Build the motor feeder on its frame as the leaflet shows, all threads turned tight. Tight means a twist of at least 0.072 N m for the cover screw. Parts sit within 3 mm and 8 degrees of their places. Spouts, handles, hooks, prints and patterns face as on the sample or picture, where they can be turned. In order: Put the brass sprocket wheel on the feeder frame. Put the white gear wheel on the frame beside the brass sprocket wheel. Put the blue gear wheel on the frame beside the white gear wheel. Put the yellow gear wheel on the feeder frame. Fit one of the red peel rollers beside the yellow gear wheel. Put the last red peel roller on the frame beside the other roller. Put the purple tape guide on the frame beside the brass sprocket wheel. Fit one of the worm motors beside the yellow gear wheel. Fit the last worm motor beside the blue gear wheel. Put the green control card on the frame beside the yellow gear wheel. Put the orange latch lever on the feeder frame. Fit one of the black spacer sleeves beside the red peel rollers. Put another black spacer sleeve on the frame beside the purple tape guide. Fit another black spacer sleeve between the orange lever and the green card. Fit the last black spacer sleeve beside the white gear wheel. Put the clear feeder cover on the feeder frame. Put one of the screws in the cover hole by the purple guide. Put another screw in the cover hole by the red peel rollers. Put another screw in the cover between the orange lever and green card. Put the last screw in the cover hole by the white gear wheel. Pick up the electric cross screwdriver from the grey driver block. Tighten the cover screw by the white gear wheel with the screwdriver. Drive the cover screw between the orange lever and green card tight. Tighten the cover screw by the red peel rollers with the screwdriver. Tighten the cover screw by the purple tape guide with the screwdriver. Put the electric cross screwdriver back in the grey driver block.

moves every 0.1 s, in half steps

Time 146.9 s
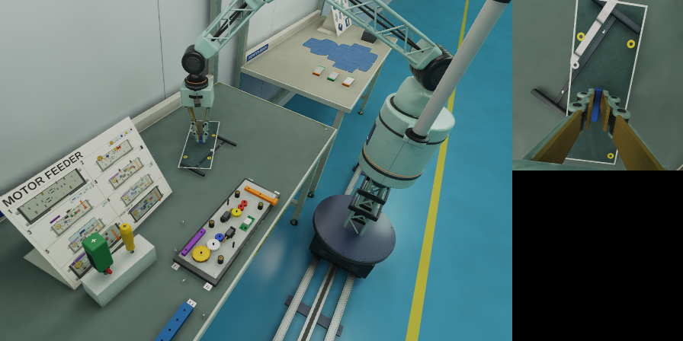C543 R472716526509600495400509502013e547547534

hold
hold
R500500500500500500495
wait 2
R502480499
R506460494
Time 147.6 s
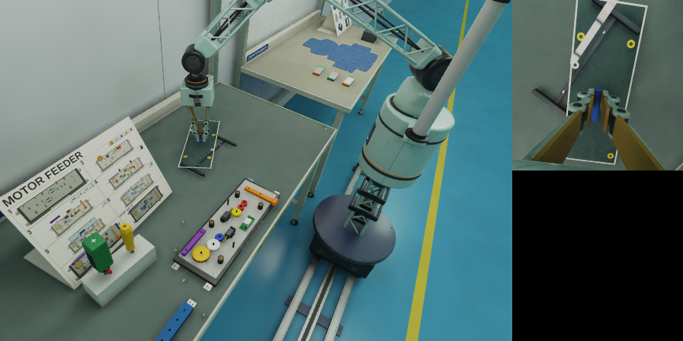C543 R472715526509600495400509503013e547546534

R513438483500506500500
R521438473500514500500
R521450470502526499500
R521468473502534499500
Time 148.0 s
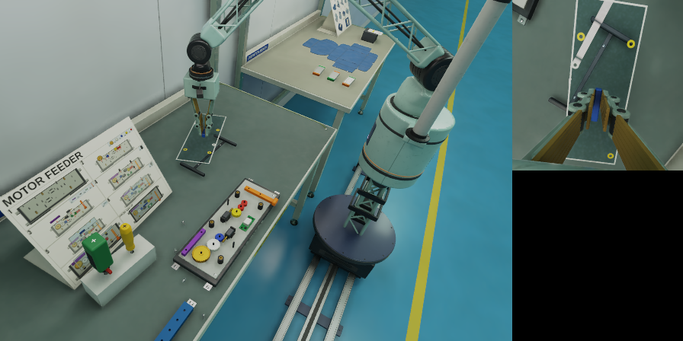C543 R476703520506600495402507516013e553535531

R520484471501538497500
R521488470499540498500
R524490466500540500500
R527494464500540500500
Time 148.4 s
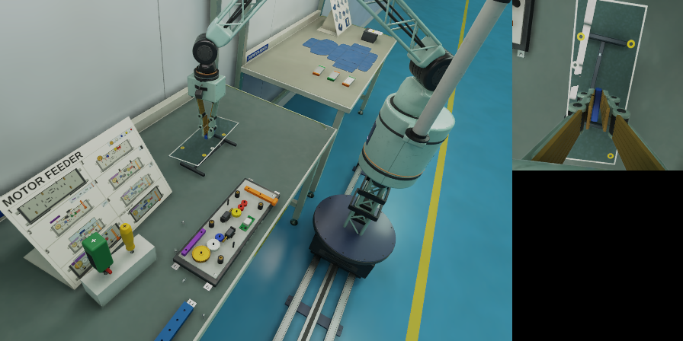C543 R480701515505600494409507540013e556530528

R530496460500540500500
R530496460500540500500
R531498462500540500500
R529500463499540498500
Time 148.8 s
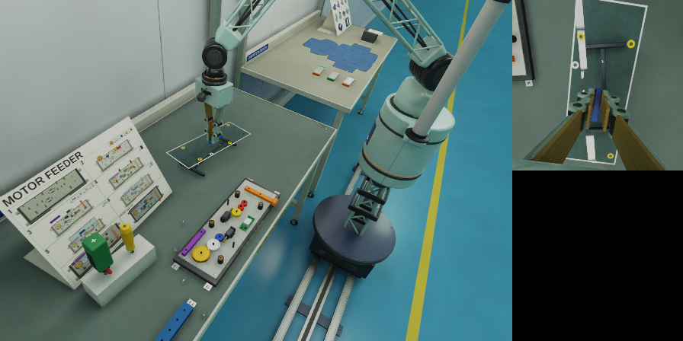C543 R487701506502600493427506568013e560526523

R530498460499540498500
R530498460501538497500
R530498460502540499500
R527500460502540499500
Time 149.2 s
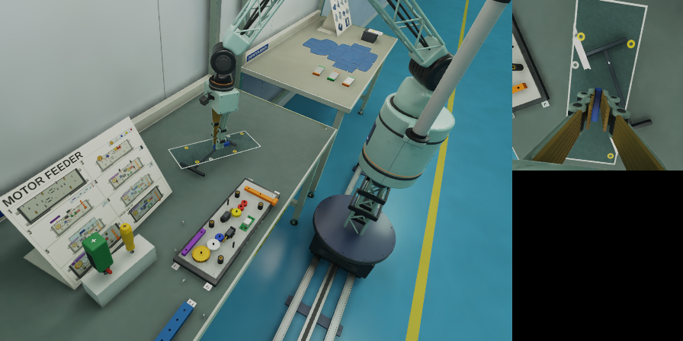C543 R493701498500600494450506586013e563522517

R527498460499540498500
R525498461499538498500
R524498459500538500500
R524498459502540499500
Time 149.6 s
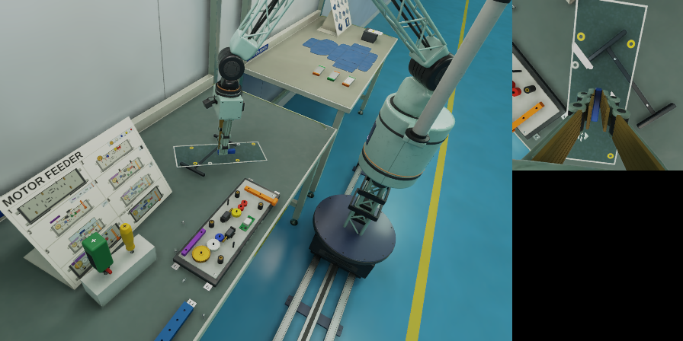C543 R498700489498600494476505597013e566520511

R523498457502540499500
R521498459501540497500
R519500458499540498500
R519500458499540498500
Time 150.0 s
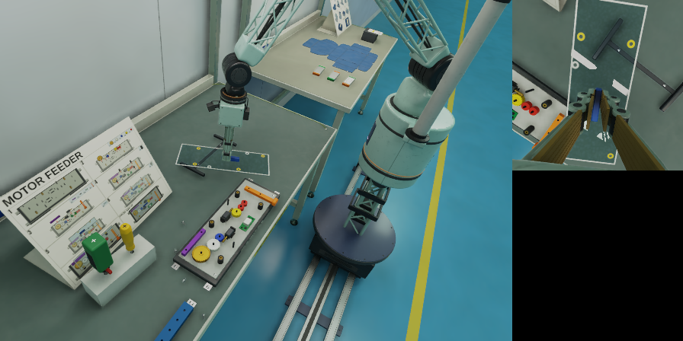C543 R502700482498600496502505600013e568519504

R519500458500540500500
R517498456500540500500
R515498456500540500500
R515498456501540497500
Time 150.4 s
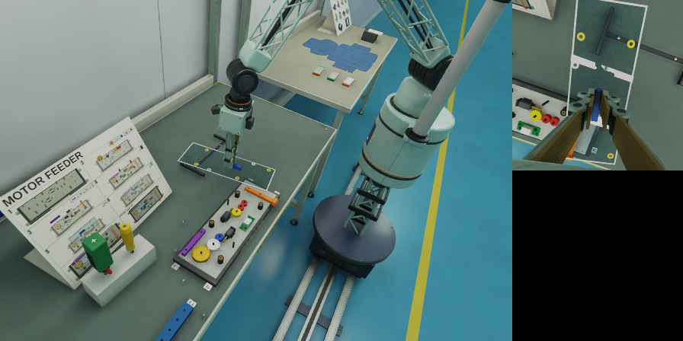C543 R506700472497600497535504594013e571518498

R514498454501540497500
R512500455499540498500
R512500455500540500500
R510500456500540500500
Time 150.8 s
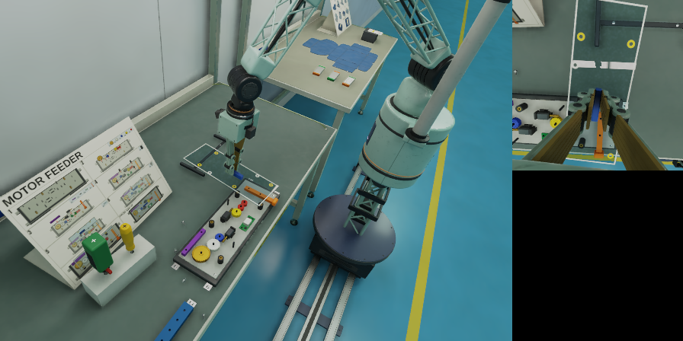C543 R508700463497600499560503580013e573519491

R508498453500540500500
R508498453499540498500
R507498451499538498500
R505498452499540498500
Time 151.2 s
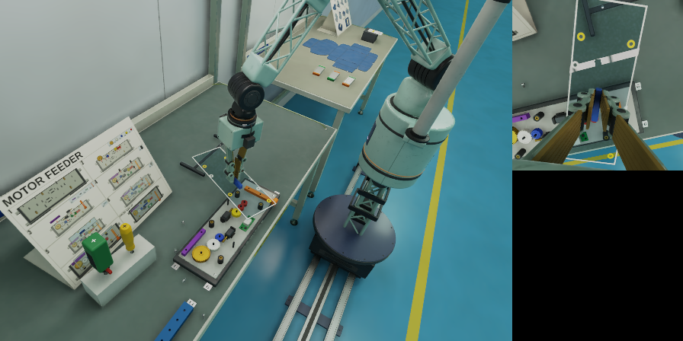C543 R510700453498600500581502559013e575521484

R504498453500540500500
R504498453498540501500
R503500451498540501500
R503500451497540499500
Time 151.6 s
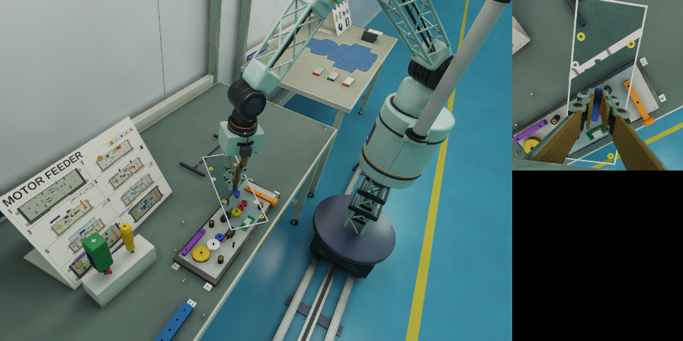C543 R510700443498600500594502533013e576522478

R502500450499540498500
R504500450499540498500
R504500441497540499500
R505500436498540501500
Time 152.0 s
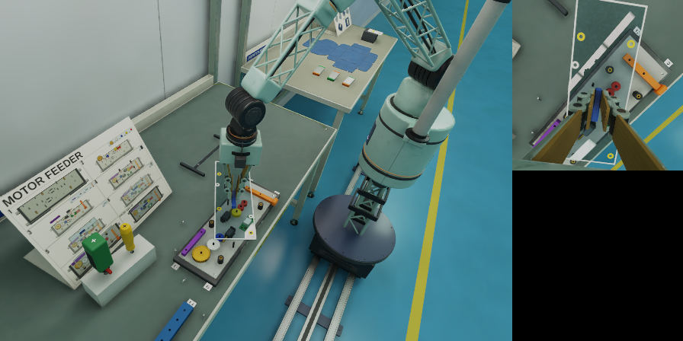C543 R511700432499600501600501504013e577526472

R503500437498540501500
R505504443497538499500
R502506454497538499500
R502508461497540499500
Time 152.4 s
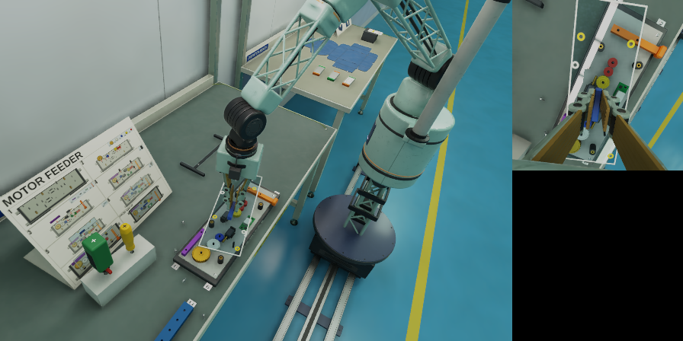C543 R511701421500600501597500475013e578530465

R502508473497540499500
R501510483497536499500
R500508493497528499500
R501506497498518501500
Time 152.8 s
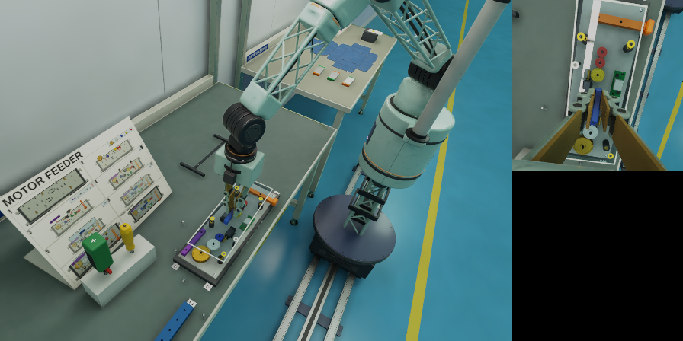C543 R511703417500600500588500453013e578532463

R500502500500508500500
R500500500500502500500
hold
hold
hold
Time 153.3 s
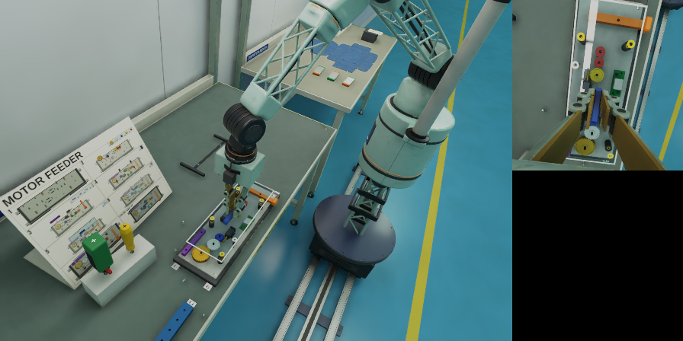C543 R512704417500600499587500451013e578532463

R500506500500502500500
R500514500
R498516501
R498510501
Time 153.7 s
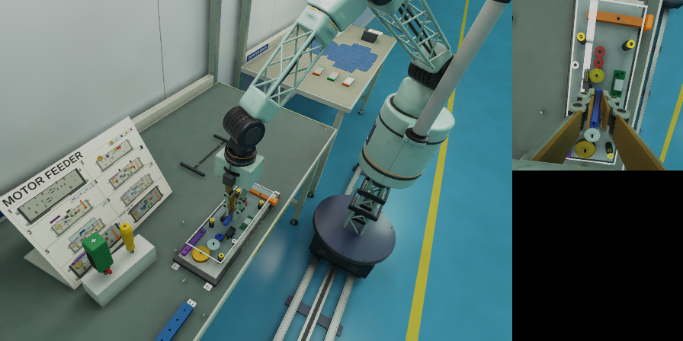C543 R511706417500600500587500450013e577534462

R500506500
R500508500
R500508500
R500506500
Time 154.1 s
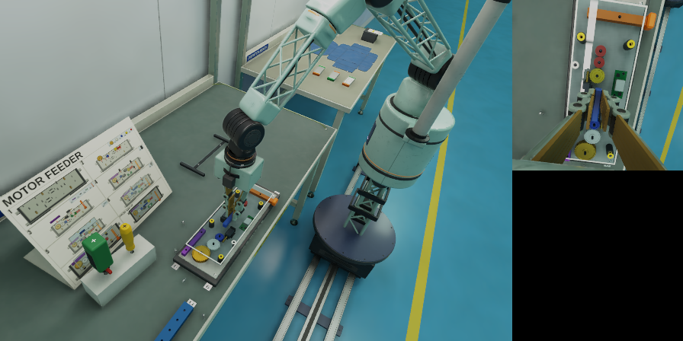C543 R511708417500600499587500450013e577535462

hold
hold
hold
hold
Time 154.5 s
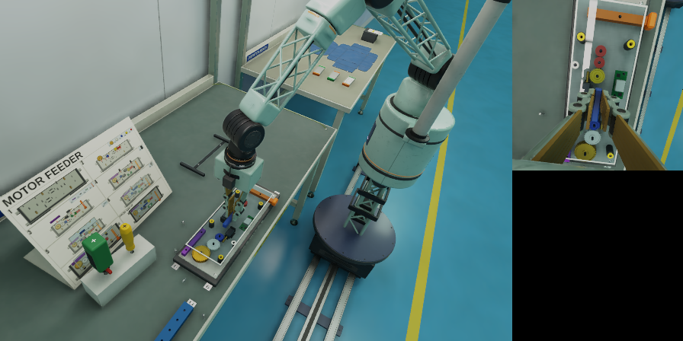C543 R511708417500600500587500451013e577535461

R500502500500500500510
R500502500500500500507
hold
hold
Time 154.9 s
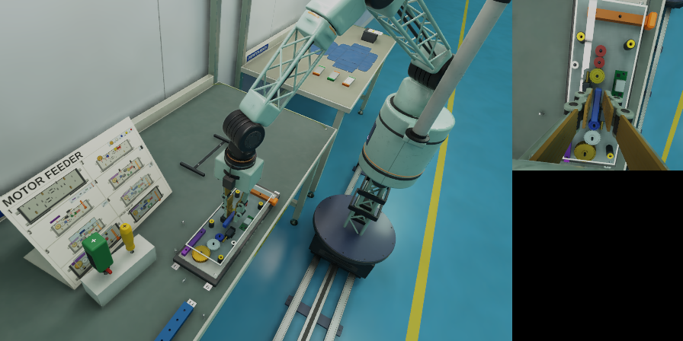C543 R511708417500600500587500451023e577536461

hold
hold
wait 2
R500488500
R500474500
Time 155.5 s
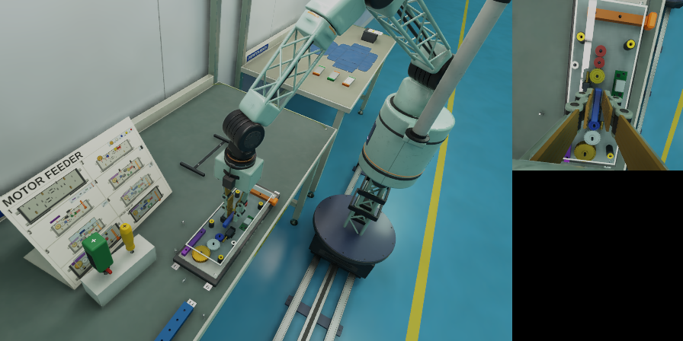C543 R511708417500600500587500451020e577535462

R500456500
R500448500
R500456500
R500472500
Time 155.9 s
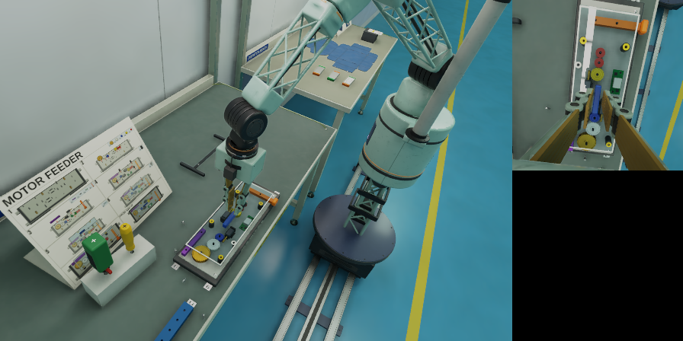C543 R512698418500600500587500451020e580529464

R499490498
hold
R500500500
hold
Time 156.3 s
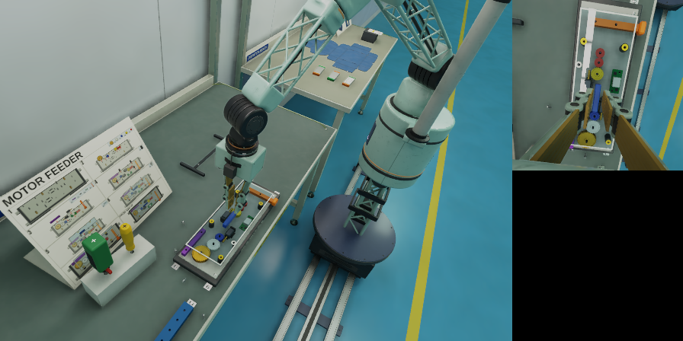C543 R511697417500600500587500451020e580528464

B500501501
B500508509
B500520524
B500535542
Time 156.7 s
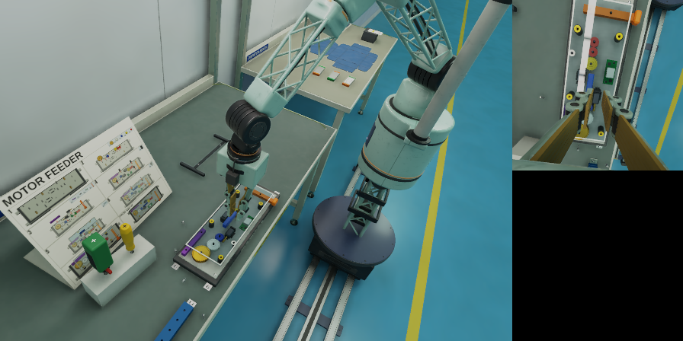C543 R514697406500600499589499454020e580528458

B501547557
B503555567
B506558571
B508555568
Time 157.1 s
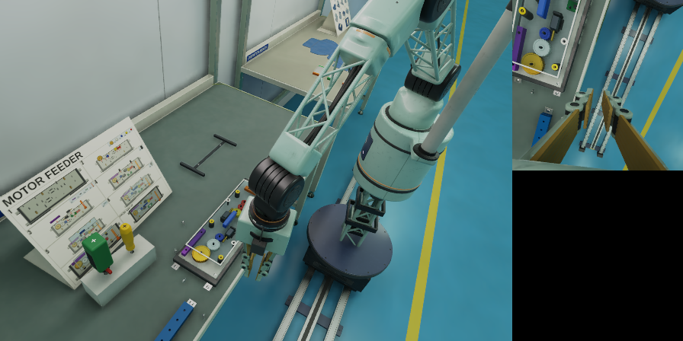C543 R530697353500600500596500472020e586528420

B510549561
B510538549
B507526534
B503512516
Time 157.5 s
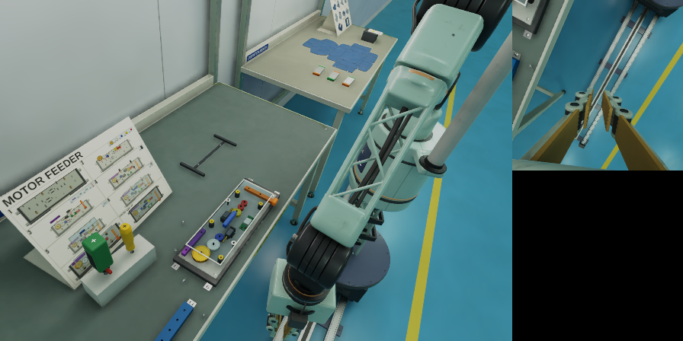C543 R545697321499600502599501484020e593529390

R500498504496500498500
R498498504
hold
hold
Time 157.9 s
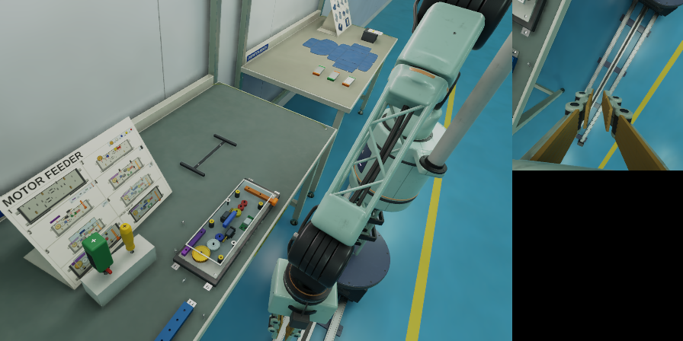C543 R545697322500600500599500484020e593528389

hold
R486502508500502500503
R468506517500504500500
R440512532500510500503
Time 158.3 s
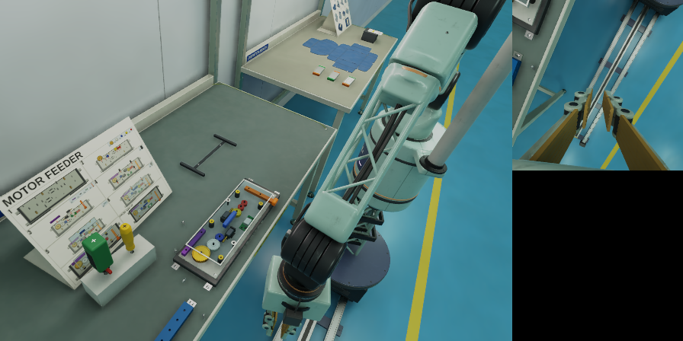C543 R541698324500600500598500482023e591529390

R420516545500512500500
R408516553500514500500
R406516554500514500500
R406518554500514500500
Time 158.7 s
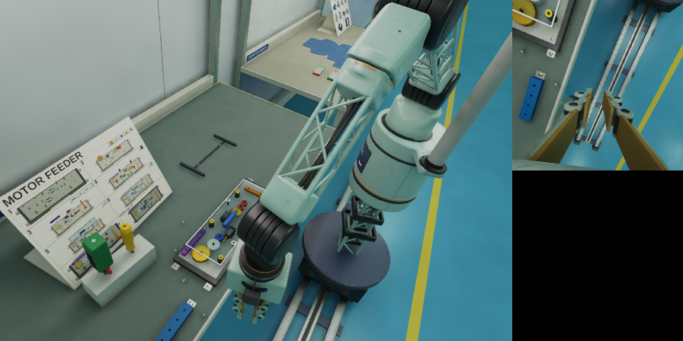C543 R522701335501600500596499473023e579533396

R406518554499514503500
R404518555499514503500
R406518554499514503500
R406518554501514502500
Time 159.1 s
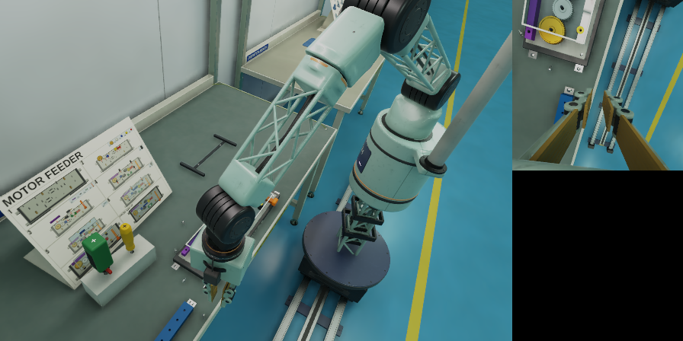C543 R503705346502600500593498463023e567539403

R406516554502516503500
R406520554500514504500
R409526550500512504500
R420534545499512503500
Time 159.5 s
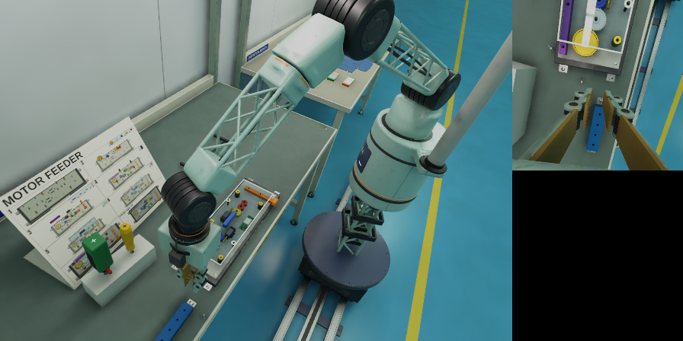C543 R484709357501600500589499454023e556547411

R435542536499514503500
R462536522499512503500
R482528509500508504500
R497516499500504504500
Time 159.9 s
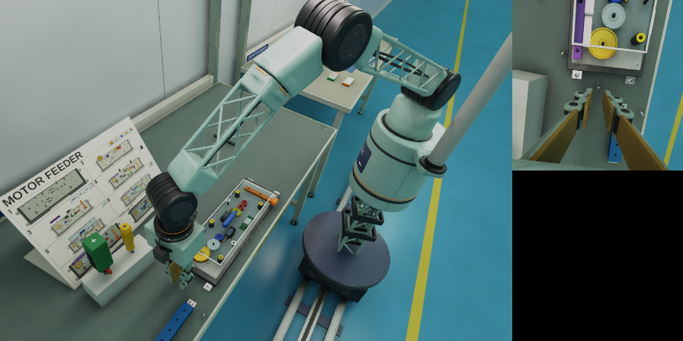C543 R477716361501600500585499448023e549555414

hold
R500500500
hold
hold
hold
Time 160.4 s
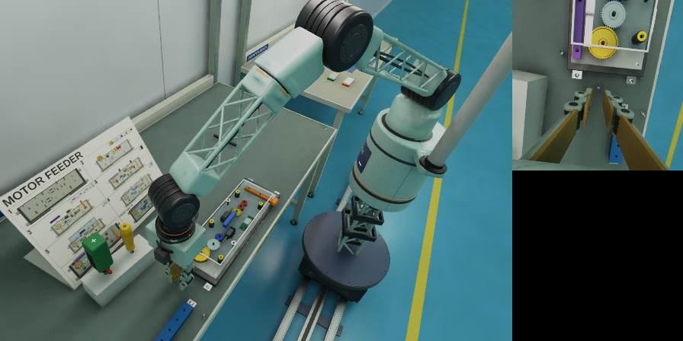C543 R477716361500600500585500447023e550555413

R503506501500496500493
R503514501500492500500
R503522501
R503524501
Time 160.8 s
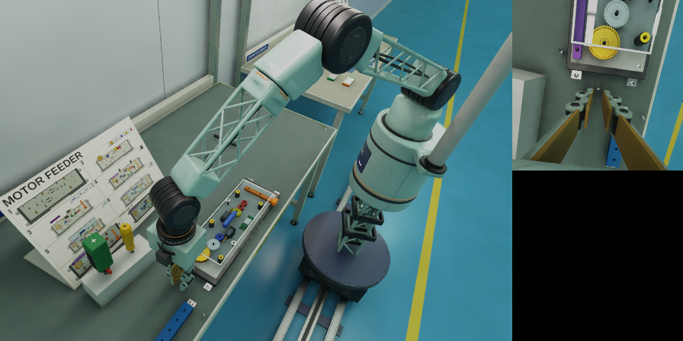C543 R477719361500600500587500451016e549557413

R500516500
R500508500
hold
R501502502500498500491
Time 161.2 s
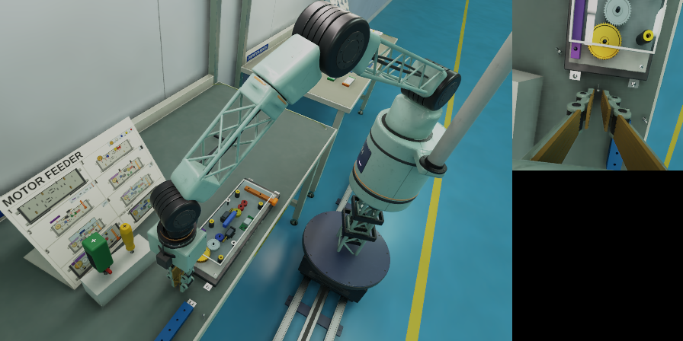C543 R477721361500600500587500451016e549558413

hold
hold
hold
hold
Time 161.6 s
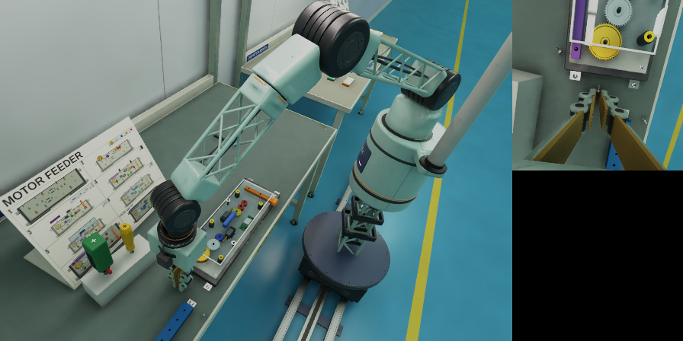C543 R477721361500600500587500451008e549558413

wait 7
R501482502
R501462506
R504436518498500501500
R510428531495496503500
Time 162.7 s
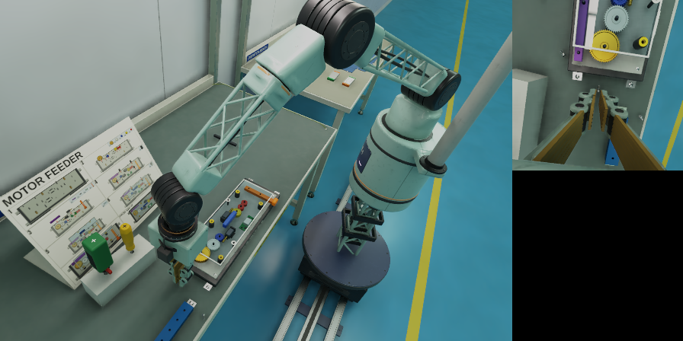C543 R478714363499600499587500451008e550552415

R514440541487488506500
R516460544479480508500
R513480548476478508500
R513486548478478507500
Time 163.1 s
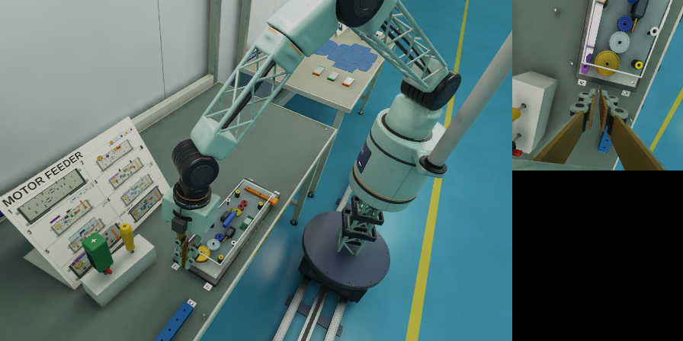C543 R480706370494599489592501460008e553534426

R511490545480482505500
R512494542482484504500
R511496540483486503500
R512496538484486501500
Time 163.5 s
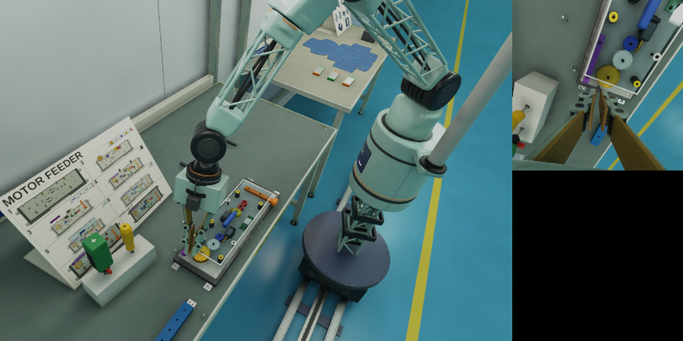C543 R483703380491596473596501473008e552527436

R512498538484486501500
R512496538482486502500
R512496538482486502500
R512496538479488501500
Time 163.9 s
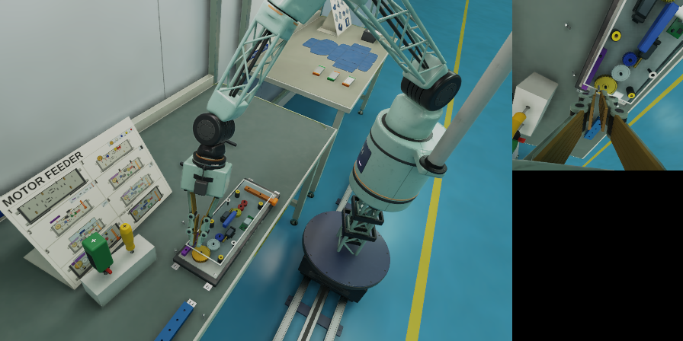C543 R486703388492592461598501482008e549525446

R512496535477490500500
R512496535473492502500
R513496539469494503500
R514496545464494503500
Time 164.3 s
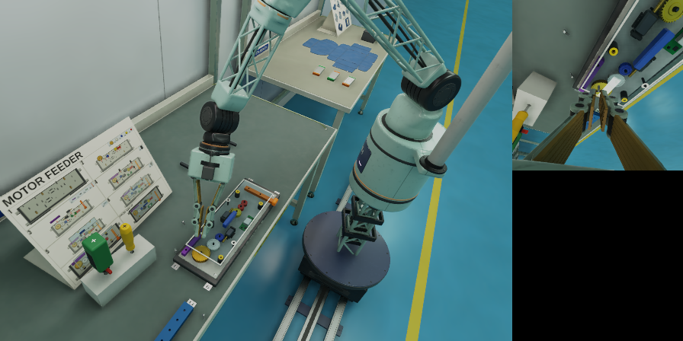C543 R489702395492583445599501487008e544525458

R513494551462492503500
R515494554459492502500
R518498555459490502500
R518502555458490500500
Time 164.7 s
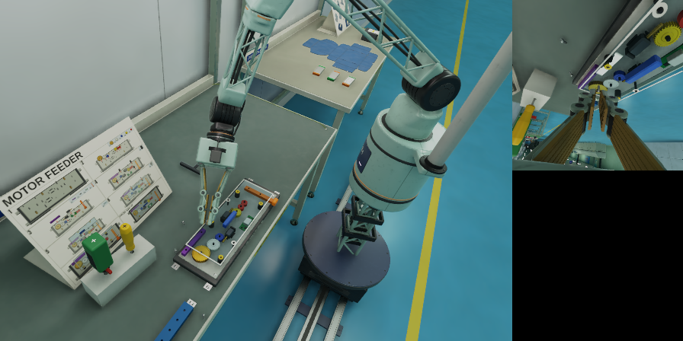C543 R491701406493566426600501491008e535533476

R516506549458490500500
R513512539457492499500
R511516529460492499500
R510522520460490499500
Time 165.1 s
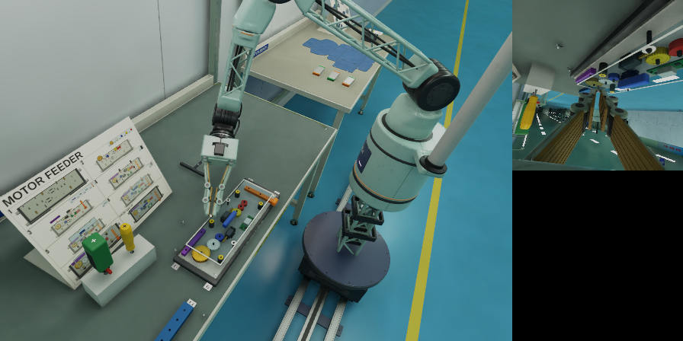C543 R494702414496547412600501495008e524550492

R508522514464492499500
R506520506473494498500
R506514501483496499500
R503512498
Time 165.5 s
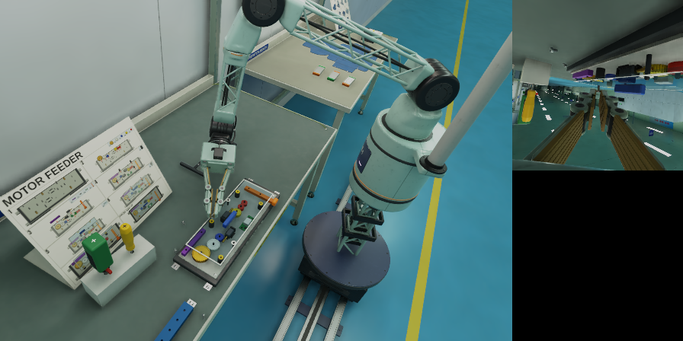C543 R495706416500527404600500500008e517567498

R500510500
hold
R500504500
R502502499
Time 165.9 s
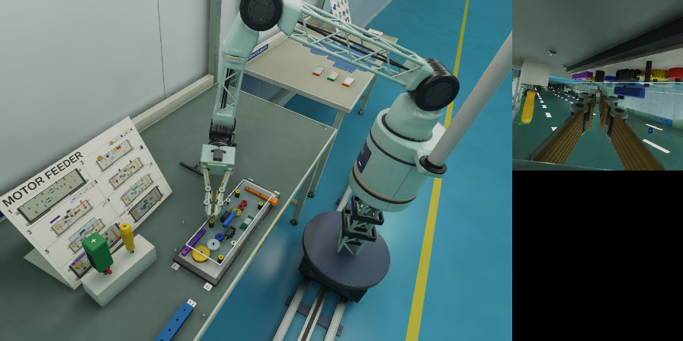C543 R495707416501526403600500501008e516570498

hold
hold
hold
R498500501500500496500
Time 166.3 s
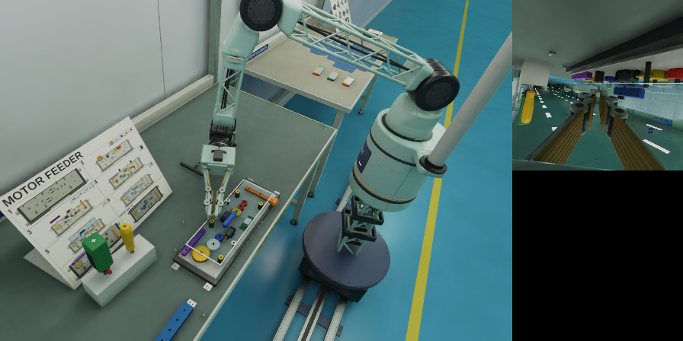C543 R495707416501526403600500501008e516570498

R497500499500500493500
R497502499500500493500
R499502498500500493500
R498502501
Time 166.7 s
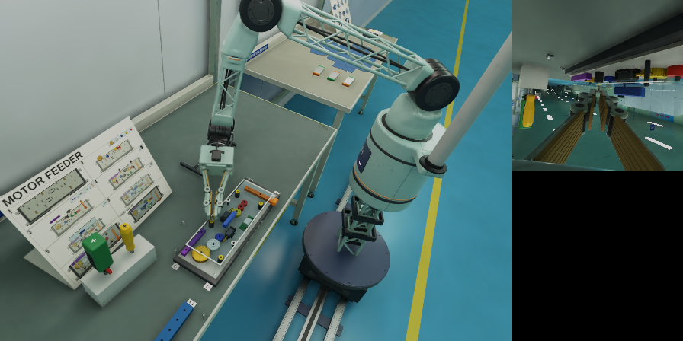C543 R494708416502526403600494501008e516570498

R498502501
R500504500
R500506500
hold
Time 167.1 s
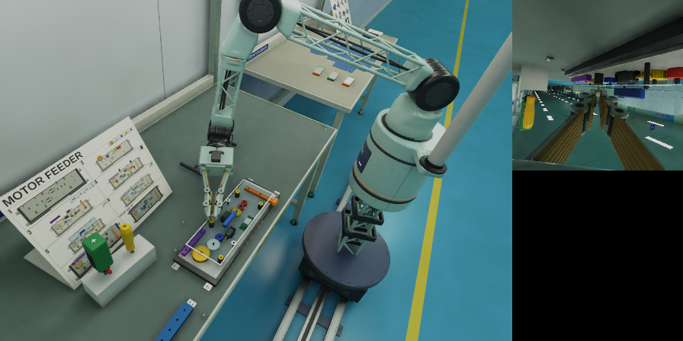C543 R494709416502526403600494501008e516571498

hold
hold
R500502500
R500504500500500500507
R500504500
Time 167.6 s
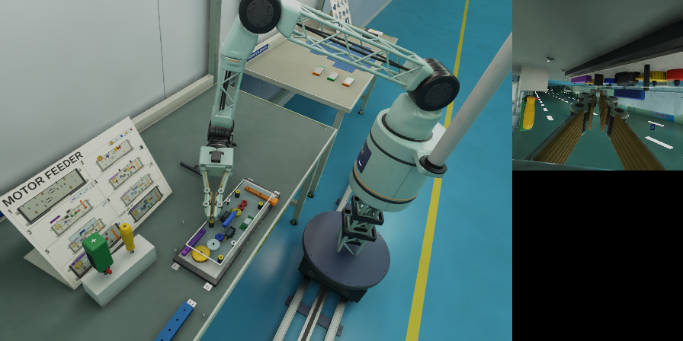C543 R494709416502526403600494501008e516571498

hold
R500502500
hold
hold
hold
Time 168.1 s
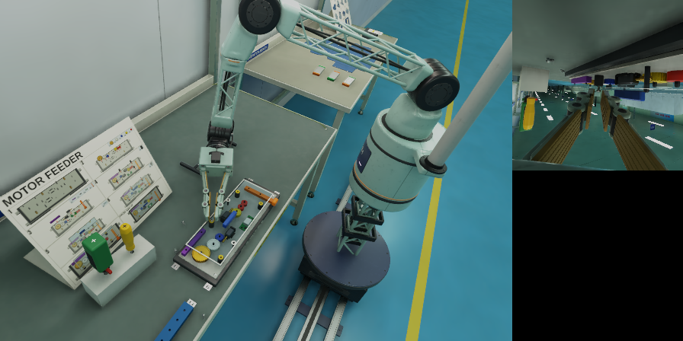C543 R494709416502525403600494501015e516572498

R499480498
R496462498502500499500
R489458490513496499500
R483474484526492496500
